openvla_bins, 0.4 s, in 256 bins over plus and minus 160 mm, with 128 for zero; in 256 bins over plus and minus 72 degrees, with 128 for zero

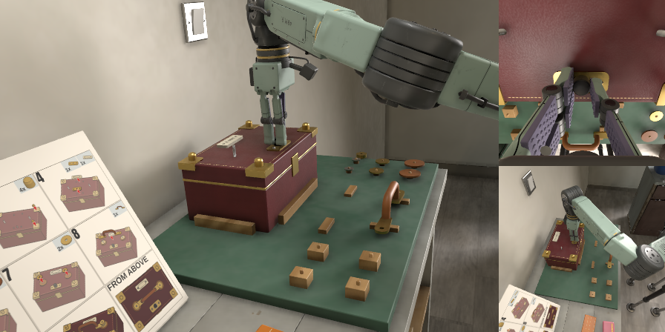R 58 -66 919, 8 94 34, 45 -34 83, 19. Camera 1223, -8 -94 -34

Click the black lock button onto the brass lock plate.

128 123 127 128 128 128 0
